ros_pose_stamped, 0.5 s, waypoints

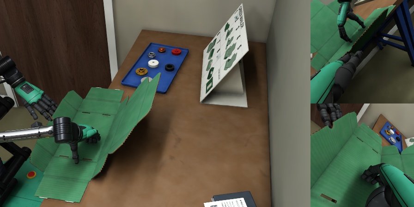R 536 -78 796, 0 1 -100, 2 100 1, 82, tips 15 -4 124, 21 94 125, 4 93 124, -12 95 122, -28 96 107. L 291 45 794, 7 -2 -100, -96 28 -7, 28, tips 55 -104 74, 27 -144 97, 4 -151 104, -17 -142 101, -39 -121 88. Base. Camera 966 -794 1656, -18 75 -64, 97 23 0
right_pose: {position: {x: 0.5363, y: -0.0776, z: 0.7959}, orientation: {x: 0.008, y: 1.000, z: 0.004, w: 0.001}}
right_gripper: {position: 0.0822}
right_thumb: {thumb_x: 0.0146, thumb_y: -0.0037, thumb_z: 0.1242}
right_index: {index_x: 0.0209, index_y: 0.0941, index_z: 0.1252}
right_middle: {middle_x: 0.0041, middle_y: 0.0929, middle_z: 0.1241}
right_ring: {ring_x: -0.0125, ring_y: 0.0947, ring_z: 0.1219}
right_little: {little_x: -0.0276, little_y: 0.0958, little_z: 0.1066}
left_pose: {position: {x: 0.2913, y: 0.0446, z: 0.7939}, orientation: {x: -0.599, y: 0.800, z: -0.028, w: 0.020}}
left_gripper: {position: 0.0281}
left_thumb: {thumb_x: 0.0555, thumb_y: -0.1041, thumb_z: 0.0743}
left_index: {index_x: 0.0268, index_y: -0.1437, index_z: 0.0967}
left_middle: {middle_x: 0.0040, middle_y: -0.1507, middle_z: 0.1043}
left_ring: {ring_x: -0.0175, ring_y: -0.1417, ring_z: 0.1007}
left_little: {little_x: -0.0393, little_y: -0.1210, little_z: 0.0878}
base: {forward: 0.0000, left: 0.0000, turn_left: 0.000}

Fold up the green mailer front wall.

right_pose: {position: {x: 0.5351, y: -0.0803, z: 0.7846}, orientation: {x: 0.008, y: 1.000, z: -0.002, w: -0.003}}
right_gripper: {position: 0.0778}
right_thumb: {thumb_x: 0.0151, thumb_y: 0.0006, thumb_z: 0.1248}
right_index: {index_x: 0.0213, index_y: 0.0928, index_z: 0.1254}
right_middle: {middle_x: 0.0036, middle_y: 0.0935, middle_z: 0.1251}
right_ring: {ring_x: -0.0125, ring_y: 0.0945, ring_z: 0.1219}
right_little: {little_x: -0.0276, little_y: 0.0965, little_z: 0.1067}
left_pose: {position: {x: 0.3558, y: 0.0485, z: 0.8028}, orientation: {x: -0.599, y: 0.800, z: -0.031, w: 0.024}}
left_gripper: {position: 0.0292}
left_thumb: {thumb_x: 0.0557, thumb_y: -0.1041, thumb_z: 0.0742}
left_index: {index_x: 0.0268, index_y: -0.1434, index_z: 0.0974}
left_middle: {middle_x: 0.0040, middle_y: -0.1532, middle_z: 0.1020}
left_ring: {ring_x: -0.0184, ring_y: -0.1481, ring_z: 0.0940}
left_little: {little_x: -0.0402, little_y: -0.1230, little_z: 0.0849}
